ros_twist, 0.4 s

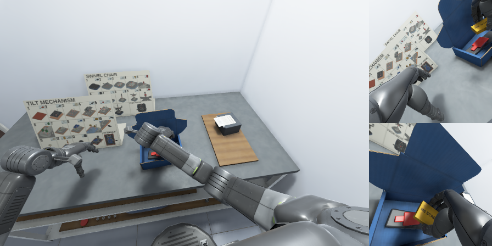R 506 -13 873, 1 -3 -100, 86 -51 2, 45, tips 14 15 124, 21 75 125, 4 75 125, -13 74 122, -28 90 109. L 454 300 913, 0 0 -100, -97 26 0, 96, tips 15 10 124, 21 -102 125, 4 -104 125, -12 -105 122, -27 -100 105. Base. Head -14 45. Camera 75 -17 1442, 68 -17 -71, -24 -97 0

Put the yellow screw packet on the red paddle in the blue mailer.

right_twist: {linear: {x: 0.012, y: 0.034, z: -0.010}, angular: {x: 0.03, y: 0.01, z: -0.03}}
right_gripper: {position: 0.030}
right_thumb: {thumb_x: 0.000, thumb_y: 0.000, thumb_z: 0.000}
right_index: {index_x: 0.000, index_y: 0.000, index_z: 0.000}
right_middle: {middle_x: 0.000, middle_y: 0.000, middle_z: 0.000}
right_ring: {ring_x: 0.000, ring_y: 0.000, ring_z: 0.000}
right_little: {little_x: 0.000, little_y: 0.000, little_z: 0.000}
left_twist: {linear: {x: 0.001, y: 0.000, z: -0.001}, angular: {x: 0.00, y: 0.00, z: 0.00}}
left_gripper: {position: 0.096}
left_thumb: {thumb_x: 0.000, thumb_y: 0.000, thumb_z: 0.000}
left_index: {index_x: 0.000, index_y: 0.000, index_z: 0.000}
left_middle: {middle_x: 0.000, middle_y: 0.000, middle_z: 0.000}
left_ring: {ring_x: 0.000, ring_y: 0.000, ring_z: 0.000}
left_little: {little_x: 0.000, little_y: 0.000, little_z: 0.000}
cmd_vel: {linear: {x: 0.000, y: 0.000}, angular: {z: 0.000}}
head: {pan: 0.00, tilt: 0.00}
